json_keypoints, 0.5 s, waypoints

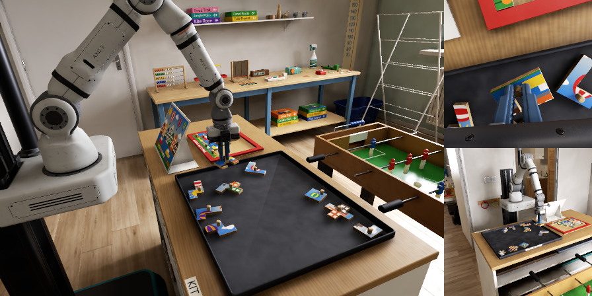R 549 1 70, 0 0 -100, 99 -12 0, 10. Base. Camera 235 -860 536, 30 85 -42, 93 -36 -5
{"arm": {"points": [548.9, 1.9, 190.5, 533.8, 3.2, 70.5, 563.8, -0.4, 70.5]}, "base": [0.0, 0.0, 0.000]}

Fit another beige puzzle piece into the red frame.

{"arm": {"points": [586.7, 58.4, 203.8, 577.6, 53.1, 83.9, 595.7, 62.1, 83.8]}, "base": [0.3, 0.0, 0.000]}
